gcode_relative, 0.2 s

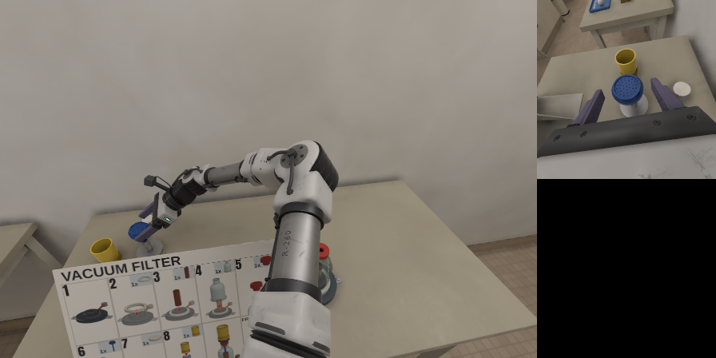R 766 279 125, -11 81 -57, 99 13 0, 81. Base. Camera 255 -14 667, 77 -13 -62, -17 -99 0

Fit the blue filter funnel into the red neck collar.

G91 G1 X-0.7 Y10.2 Z-11.4
